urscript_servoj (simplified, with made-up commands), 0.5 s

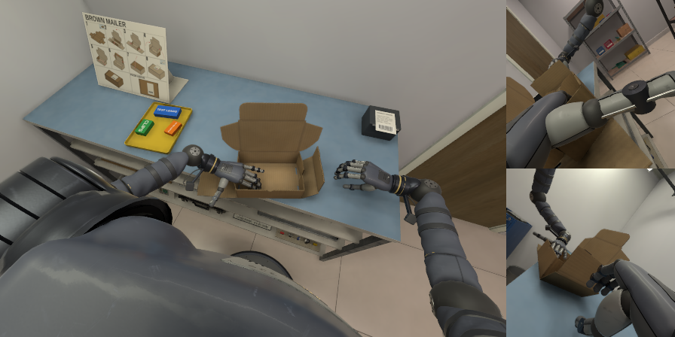R joints 31 23 -26 54 114 -86 -102, 511 -115 863, -4 69 -72, -4 72 69, 48, tips 15 15 124, 21 78 125, 4 78 125, -12 79 121, -27 81 109. L joints -6 41 -18 94 104 -59 -91, 367 191 791, 9 -41 -91, -17 89 -42, 85, tips 122 -2 32, 15 -99 125, 3 -104 126, -12 -99 122, -40 -123 85. Torso joints 771. Base. Head 26 60. Camera 108 29 1465, 45 22 -87, 44 -90 0
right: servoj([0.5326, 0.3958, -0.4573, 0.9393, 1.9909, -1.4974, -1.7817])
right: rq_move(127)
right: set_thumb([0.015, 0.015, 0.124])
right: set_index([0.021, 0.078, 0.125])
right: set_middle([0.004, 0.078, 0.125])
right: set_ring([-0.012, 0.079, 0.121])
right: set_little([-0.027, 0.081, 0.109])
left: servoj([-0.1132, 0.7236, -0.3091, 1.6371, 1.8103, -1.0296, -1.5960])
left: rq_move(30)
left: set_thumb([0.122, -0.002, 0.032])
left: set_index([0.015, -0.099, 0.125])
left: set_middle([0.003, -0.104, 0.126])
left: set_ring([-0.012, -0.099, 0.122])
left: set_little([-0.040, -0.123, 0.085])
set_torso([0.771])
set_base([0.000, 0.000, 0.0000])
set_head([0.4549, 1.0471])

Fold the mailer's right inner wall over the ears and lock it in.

right: servoj([0.5288, 0.3744, -0.4773, 1.0139, 1.9696, -1.4844, -1.7299])
right: set_thumb([0.015, 0.016, 0.124])
right: set_middle([0.003, 0.078, 0.125])
right: set_little([-0.027, 0.080, 0.109])
left: servoj([-0.1026, 0.7186, -0.3191, 1.6178, 1.7966, -1.0271, -1.5902])
left: rq_move(69)
left: set_thumb([0.122, 0.000, 0.032])
left: set_index([0.013, -0.092, 0.126])
left: set_middle([0.004, -0.100, 0.126])
